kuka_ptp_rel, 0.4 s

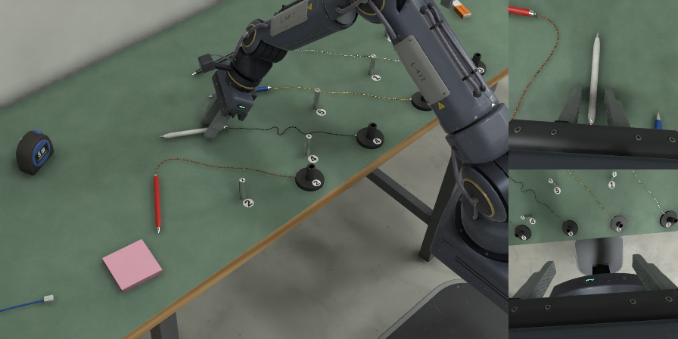R joints -54 28 -14 87 -8 79 44, 377 29 274, 0 0 -100, 0 -100 0, 110. L joints -12 56 -29 80 -39 35 88, 610 344 18, 24 44 -87, 88 -47 0, 32. Torso joints 534. Camera -206 965 1028, 49 -45 -74, -66 -75 2

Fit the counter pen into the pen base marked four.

L: PTP_REL {A1 0.02, A2 0.05, A3 -0.06, A4 0.13, A5 0.00, A6 -0.15, A7 0.03}
L: GRIP(0.0)
